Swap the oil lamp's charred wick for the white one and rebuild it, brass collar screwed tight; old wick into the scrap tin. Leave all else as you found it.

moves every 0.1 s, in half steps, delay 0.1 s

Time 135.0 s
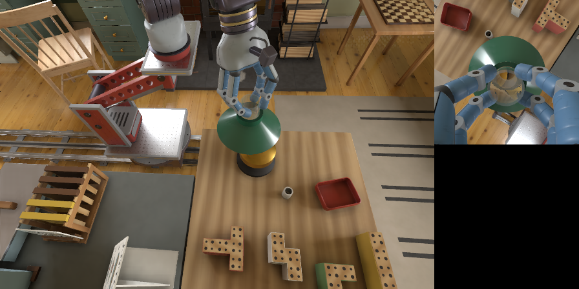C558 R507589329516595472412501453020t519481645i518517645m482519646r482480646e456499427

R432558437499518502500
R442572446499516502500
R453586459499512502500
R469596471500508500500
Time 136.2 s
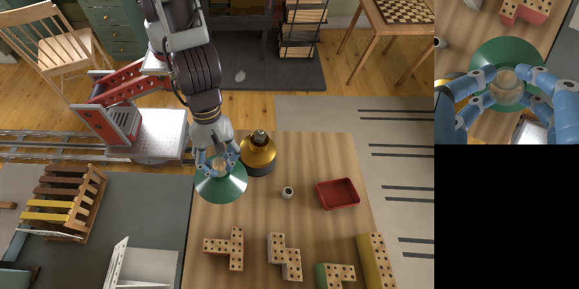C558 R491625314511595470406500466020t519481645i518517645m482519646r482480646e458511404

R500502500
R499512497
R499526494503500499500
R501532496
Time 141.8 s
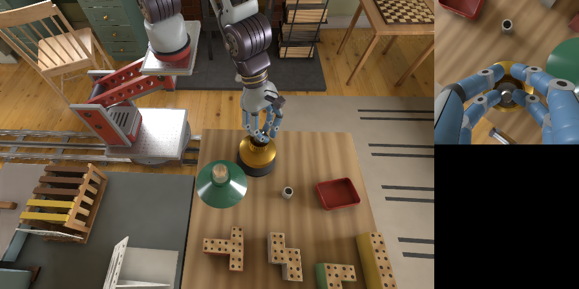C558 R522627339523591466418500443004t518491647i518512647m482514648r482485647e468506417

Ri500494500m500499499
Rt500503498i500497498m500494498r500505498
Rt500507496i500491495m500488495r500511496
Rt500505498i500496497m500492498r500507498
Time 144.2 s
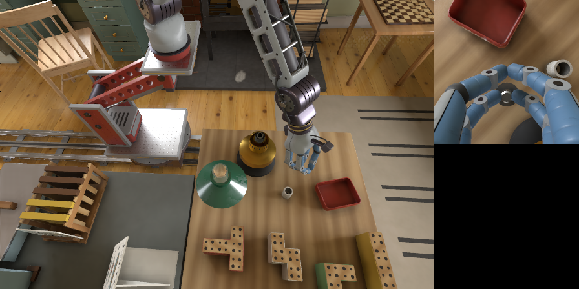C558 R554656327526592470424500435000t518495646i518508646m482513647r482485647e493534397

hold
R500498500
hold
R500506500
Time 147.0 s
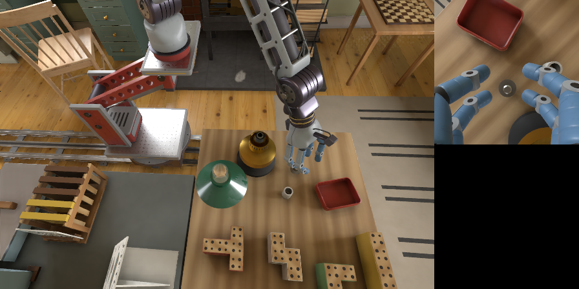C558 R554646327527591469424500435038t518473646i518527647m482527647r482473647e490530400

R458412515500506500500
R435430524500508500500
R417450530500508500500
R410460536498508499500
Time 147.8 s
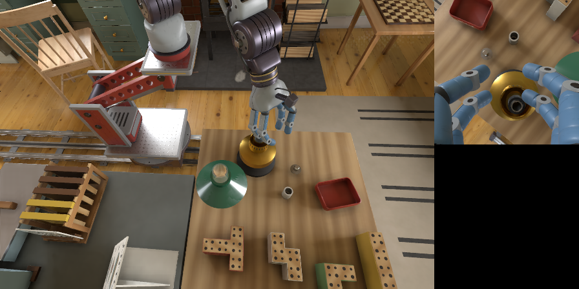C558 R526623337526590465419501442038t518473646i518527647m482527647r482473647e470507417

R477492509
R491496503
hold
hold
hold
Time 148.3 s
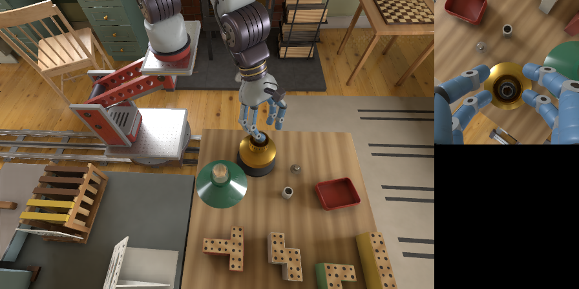C558 R522622339525590465418500443038t518473646i518527647m482527647r482473647e466504420

R501520498
R501538498
R499546497
R498540499t500501500i500498500m500498500r500502500
R500534500t500504500i500495500m500495500r500505500
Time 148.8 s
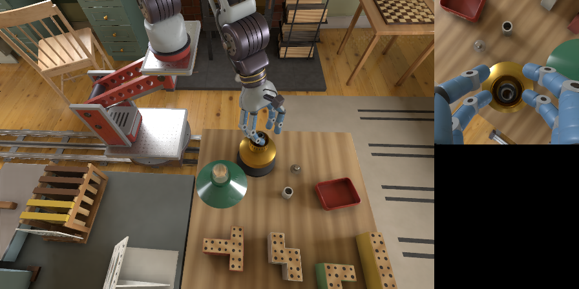C558 R522627338525590465418500443038t518473646i518527647m482527647r482473647e468506417

R500526500i500495500m500495500
R500514500t500504500i500495500m500495500r500505500
R500506500t500504500i500495500m500495500r500505500
Rt500504500i500495500m500495500r500505500
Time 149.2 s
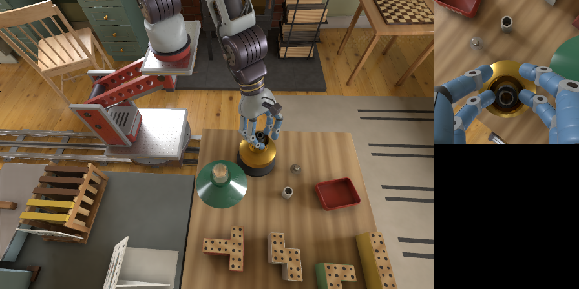C558 R522633338525590465418500443029t518477646i518522647m482522647r482478647e469509414

Rt500504500i500495500m500495500r500505500
Rt500504500i500495500m500499500r500500499
Rt500504501i500495500r500500499
Rt500504500i500495500m500500499
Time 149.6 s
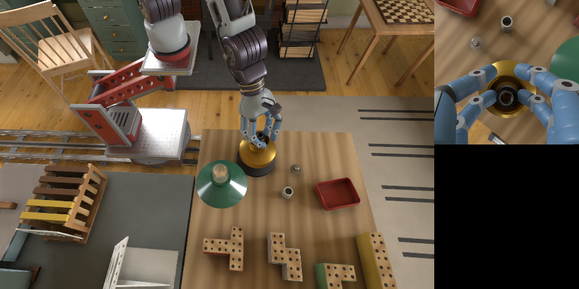C558 R522633338525590465418500443018t518482646i518517647m482520647r482480647e470509414

Rt500505500i500495500
Rt500506500i500495500r500500501
Ri500494500r500500501
Rt500505500i500494500r500500501
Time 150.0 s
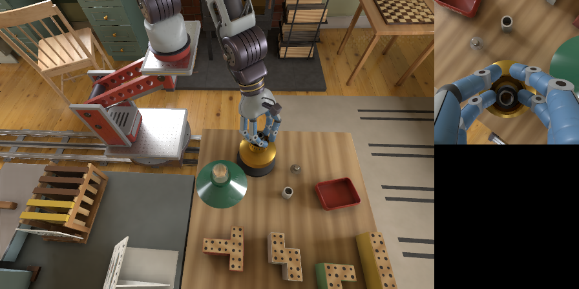C558 R522633338525590465418500443007t518488647i518511647m482521647r482479647e470509414

Rt500505500i500495500r500500499
Rt500502499i500497498m500497499r500505498
Rt500505497i500492495m500491497r500511496
hold
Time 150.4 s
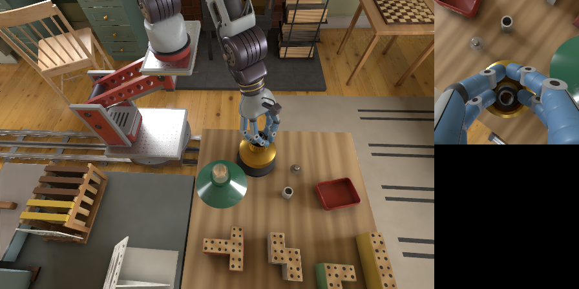C558 R522633338525590465418500443000t518493647i518506647m482521646r482479647e470509414

Rt500502499i500496499m500495499r500506499
Ri500497499r500505499
hold
hold
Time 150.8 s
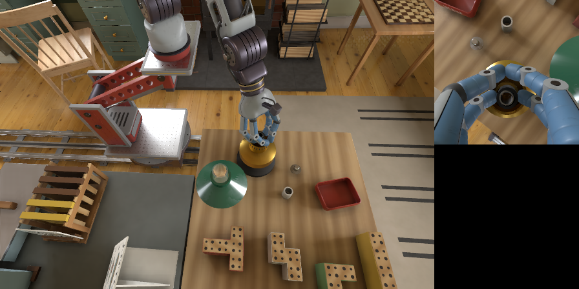C558 R522633338525590465418500443000t518493646i518506646m482520646r482481646e470509414

R500478500
R500454500
R500438500
R501442498
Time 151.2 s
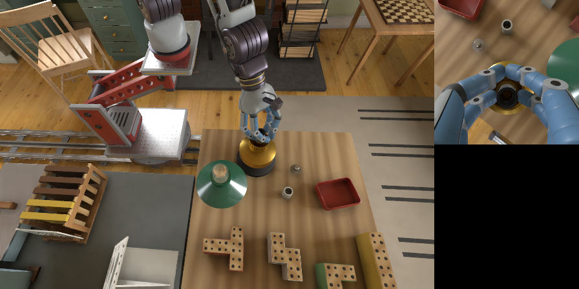C558 R522627338525590465418500443000t518493646i518506646m482520646r482481646e468507416

R513446492
R530456484499498502500
R557488469499496502500
R580522457500494500500
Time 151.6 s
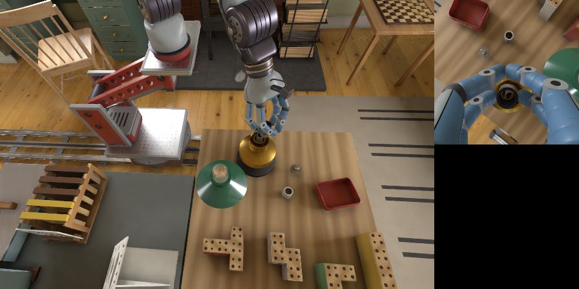C558 R526617336525590465418500442000t518493646i518506646m482520646r482481646e466504420

R593544449500494500500
R594544450500494500500
R595544449498494499500
R594544450499492497500
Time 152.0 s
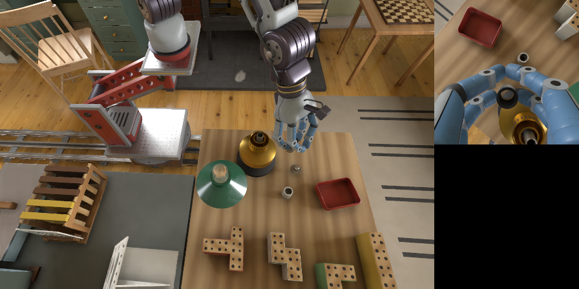C558 R544625327525591466421500439000t518493646i518506646m482520646r482481646e478514410

R594542450499492497500
R594542450498492499500
R595544449498494499500
R593544449498494499500
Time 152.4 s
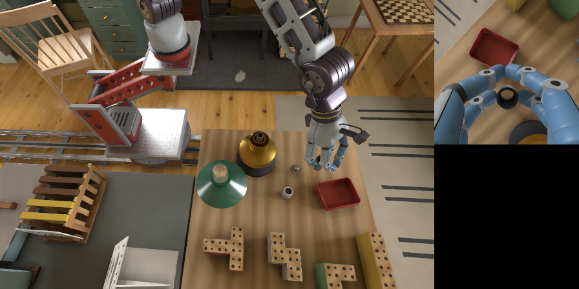C558 R564634317527590467424500435000t518493646i518506646m482520646r482481646e490529400

R588548453500494500500
R577550458498494499500
R552552470
R526546486
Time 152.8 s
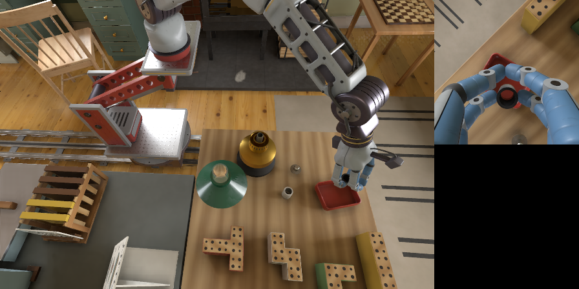C558 R581643308529591469427500432000t518493646i518506646m482520646r482481646e502550392

R507528497
hold
R500498500
hold
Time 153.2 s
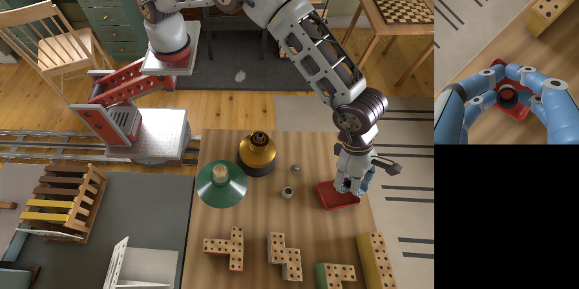C558 R582648307529590468427500432000t518493646i518506646m482520646r482481646e504556390

R500500500
hold
R500512500
R500534500
R500550500
R500550500
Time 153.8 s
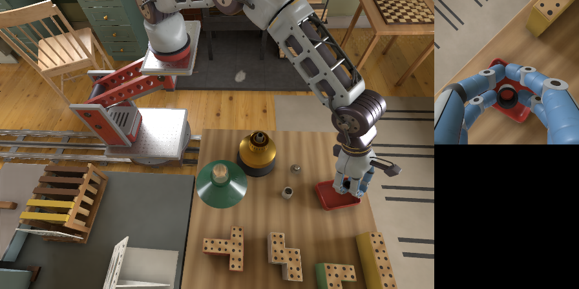C558 R583651307529590468427500432000t518493646i518506646m482520646r482481646e505558390

R500538500
R499530502
R500520500
hold
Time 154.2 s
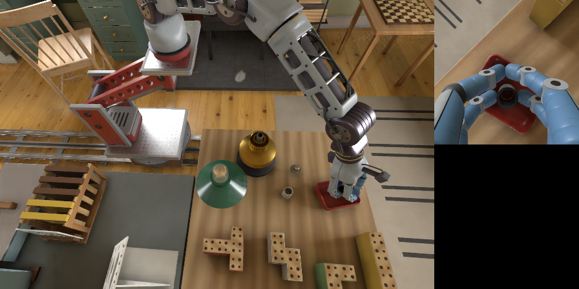C558 R582660307529590468427500432000t518493646i518506646m482520646r482481646e506562389

hold
hold
hold
Rt500497500i500503500m500498499r500502499
Rt500487501i500513501m500503500r500496500
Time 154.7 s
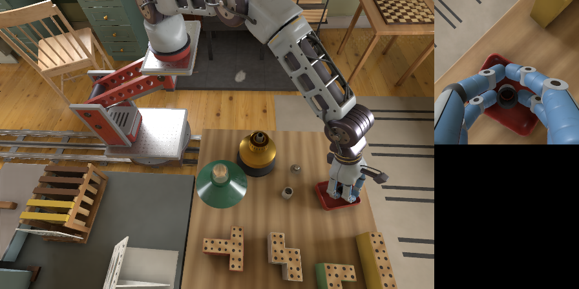C558 R583661307529590468427500432000t518493646i518506646m482520646r482481646e506563388

Rt500482500i500520500m500507500r500493500
Rt500484500i500518500m500507500r500493500
hold
Rm500502500
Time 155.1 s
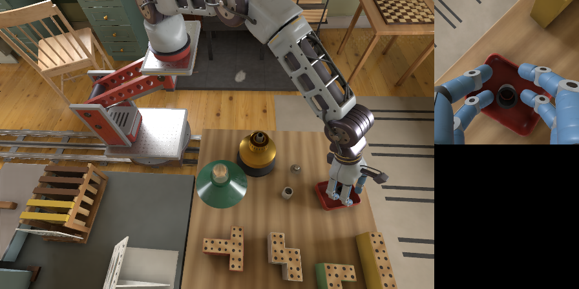C558 R583661307529590468427500432033t518475647i518524646m482526646r482474647e506563388

hold
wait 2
R500472500
R493446500
R461440500500504500500
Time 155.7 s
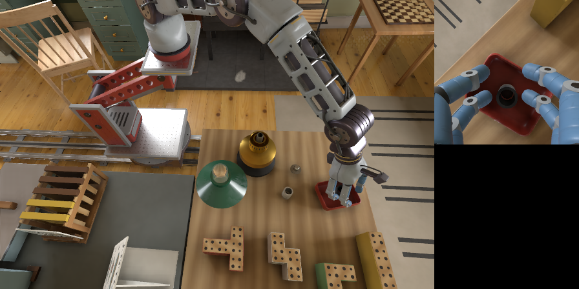C558 R582660307529590468427500432038t518473646i518527646m482527646r482473647e506562389

R422462500502508501500
R393478500502512501500
R384490501502514501500
R385496502503514502500
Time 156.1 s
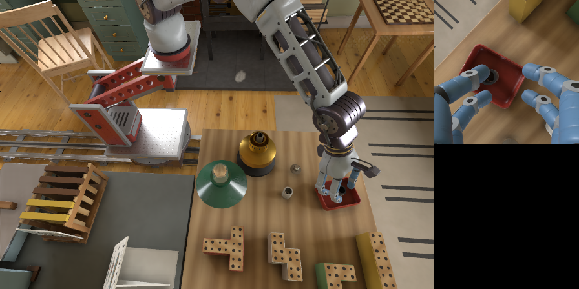C558 R569650307528590467424500436038t518473646i518527646m482527646r482473647e498548390

R391496501503512502500
R411496500502510501500
R437496501
R468498500502504501500
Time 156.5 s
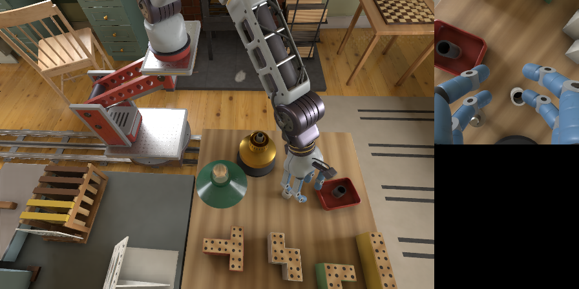C558 R547650307524591466418500442038t518473646i518527646m482527646r482473647e488538390

hold
hold
R500500500
hold
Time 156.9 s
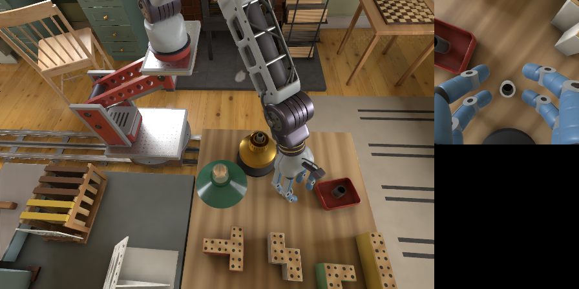C558 R543649307523591466417500444038t518473646i518527646m482527646r482473647e486536390

R501508498
R502522497
R502536497
R501540498
